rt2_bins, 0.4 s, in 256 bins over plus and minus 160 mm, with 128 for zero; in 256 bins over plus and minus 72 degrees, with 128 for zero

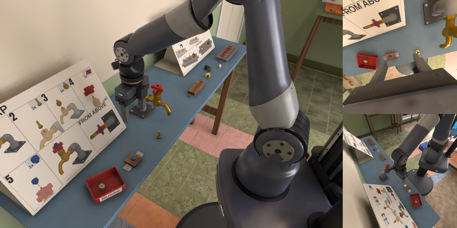R 440 -197 163, 0 1 -100, -51 -86 -1, 72. Camera 352 394 686, -4 -75 -66, -100 1 6

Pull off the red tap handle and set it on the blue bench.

0 98 61 147 128 128 128 87
